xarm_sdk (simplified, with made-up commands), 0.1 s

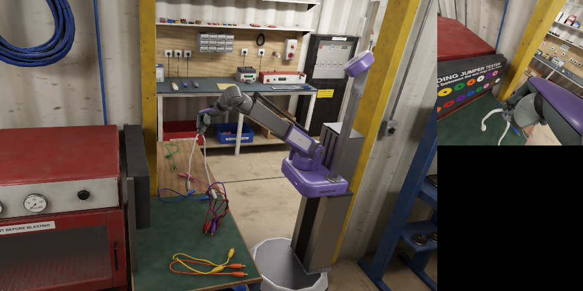R 770 223 559, 27 11 -96, 39 -92 0, 0, tips 14 39 123, 23 48 119, 7 51 125, -8 29 64, -17 31 56. Base. Camera 1098 1494 1157, -28 -85 -45, -96 28 8
arm.set_servo_cartesian([770.1, 222.6, 558.9, 180.0, -17.0, 22.8])
arm.set_gripper_position(0)
arm.move_thumb(14.2, 38.6, 123.5)
arm.move_index(23.5, 48.3, 119.0)
arm.move_middle(6.8, 51.1, 124.9)
arm.move_ring(-7.7, 29.0, 64.4)
arm.move_little(-16.6, 30.9, 56.3)
base.move(0.0, 0.0, 0.0)

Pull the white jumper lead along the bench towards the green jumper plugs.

arm.set_servo_cartesian([770.2, 222.5, 559.3, 180.0, -17.0, 22.8])
arm.move_thumb(20.8, 77.9, 99.8)
arm.move_index(18.5, 34.8, 111.8)
arm.move_middle(3.5, 29.4, 111.5)
arm.move_ring(-8.0, 29.3, 63.0)
arm.move_little(-16.3, 30.9, 57.3)
